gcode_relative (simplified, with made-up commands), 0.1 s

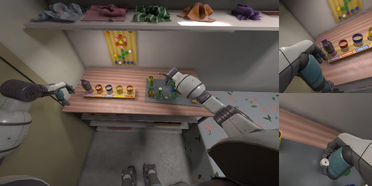R 752 -398 31, 0 0 -100, 82 -58 0, 20, tips 22 39 152, 34 80 154, 8 79 153. L 551 410 221, 0 -3 -100, -100 -1 0, 77, tips 22 -10 153, 33 -107 155, 9 -107 154. Base. Head -8 53. Camera 122 -11 745, 60 -9 -80, -15 -99 0

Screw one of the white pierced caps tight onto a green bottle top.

T1 G91 G1 X-0.2 Y0.2 Z14.9 A0.0 B0.0 C0.0 S5.9
T2 G91 G1 X-0.5 Y-16.5 Z4.7 A-6.1 B0.2 C1.8 S79.2
